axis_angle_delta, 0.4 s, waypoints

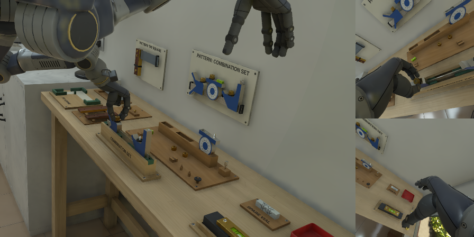R 411 -322 442, 0 0 -100, 100 0 0, 96, tips 15 -12 123, 21 106 124, 4 106 125, -13 107 122, -28 104 102. L 411 222 103, 0 -1 -100, -98 -18 0, 16, tips 15 -32 124, 24 -62 125, 7 -63 125, -10 -41 60, -22 -40 53. Base. Camera -96 -798 534, 56 75 -34, 82 -56 12

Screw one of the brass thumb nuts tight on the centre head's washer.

right position: 0.0 0.1 0.0; rotation: 0.17 -0.97 0.20 0.1
left position: -0.2 0.1 -0.2; rotation: 0.86 0.50 -0.14 0.6; gripper: 1.7; thumb: 0.0 0.0 0.0; index: 0.0 -0.1 0.0; middle: 0.0 0.1 0.0; ring: 0.0 0.0 0.4; little: 0.0 0.0 0.4
base: 0.0 0.0 0.0
